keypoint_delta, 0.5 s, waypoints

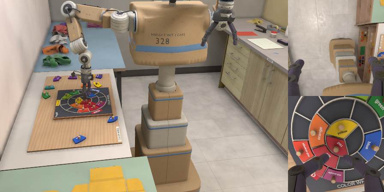R -313 821 1453, -3 100 -3, 15 4 99, 28, tips 0 -22 146, 0 22 146. L 337 389 1179, 0 100 0, -98 0 -19, 126, tips 0 75 146, 0 -74 147. Base. Camera 897, 1 49 87, 100 -3 0

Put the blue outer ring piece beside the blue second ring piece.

R510501358462492485532503452t500500500i500501500 L500500500 B500500500
